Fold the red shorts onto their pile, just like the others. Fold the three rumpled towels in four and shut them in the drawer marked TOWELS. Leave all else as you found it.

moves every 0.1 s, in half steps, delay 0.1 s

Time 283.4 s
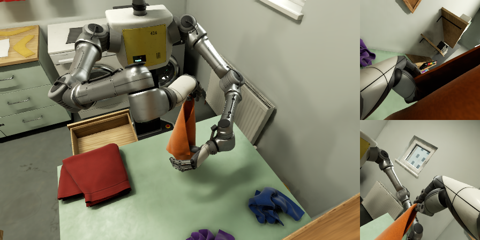C549 R513613381539582543555443561000t517541635i525554636m509557636r489551631e410614380 L501682362405524522522500597032t515473634i525426636m507425635r489425632e573656461

Rt507546475 L518502500500498500500t500496499i500503499m500501500r500505500
Rt507546475 L522502500t501489497i499507498m500503499r500506500
Rt507546475 L524502499500496500500t500500499i500501500m500501500r500501500
Rt507546475 L520502500t500495499i500503500m500502500r500502500
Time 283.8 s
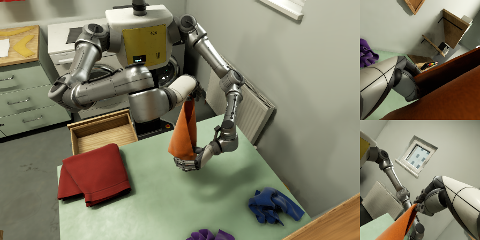C549 R513613381539582543555443561000t517541635i525553636m509557636r489551631e410614380 L505682361405524521521500598020t516467634i525432635m507429635r489431632e573657461

Rt507546475 L518502500t500492498i500505499m500503499r500503500
Rt507546475 L514500499500498498500t499503501i500498500m500501500r500498500
Rt507546475 L508498500
Rt507546475 Lm500498501
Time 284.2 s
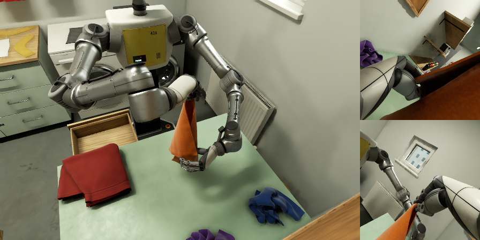C549 R513613381539582543555443561000t517541635i525553636m509557636r489551631e410614380 L510683361405524519520500598010t517460632i524436634m507432634r489434632e573657462

Rt507546475 L500498502
Rt507546475
Rt507546475
Rt507546475
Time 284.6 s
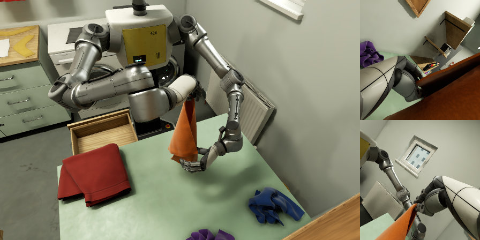C549 R513613381539582543555443561000t517541635i525553636m509557636r489551631e410614380 L510683360405525519519500598022t515468634i525431635m507430635r489430632e573657462

Rt507546475
Rt507546475
Rt507546475
Rt507546475
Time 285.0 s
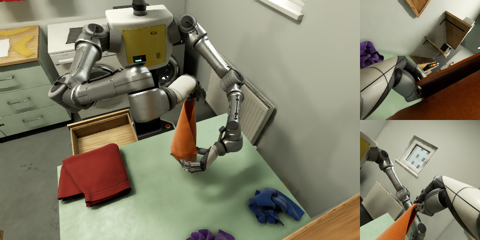C549 R513613381539582543555443561000t517541635i525553636m509557636r489551631e410614380 L510683360405525519519500598022t515468634i525431635m507430635r489430632e573657462

Rt507546475
Rt507546475
Rt507546475
Rt507546475
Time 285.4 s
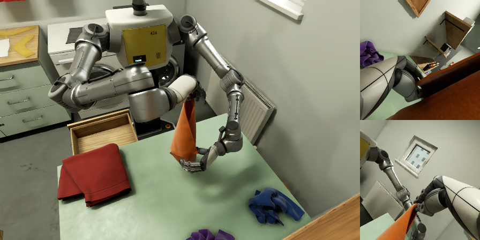C549 R513613381539582543555443561000t517541635i525553636m509557636r489551631e410614380 L510683360405525519519500598022t515468634i525431635m507430635r489430632e573657462

Rt507546475
Rt507546475
Rt507546475
Rt507546475
